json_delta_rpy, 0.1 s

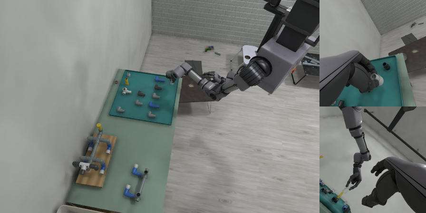R 410 -5 137, 75 62 -23, 8 26 96, 73, tips 15 3 125, 25 91 126, 5 91 126, -11 40 66, -27 38 59. L 589 187 118, 0 0 -100, -92 40 0, 12, tips 15 -31 124, 21 -59 126, 5 -57 125, -12 -41 57, -28 -39 52. Base. Camera -163 1114 1428, 40 -42 -82, -69 -72 3

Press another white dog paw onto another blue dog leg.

{"left": {"grip": 0.01}, "base": {"forward": 6.4, "left": 2.3, "turn_left": 1.4}}
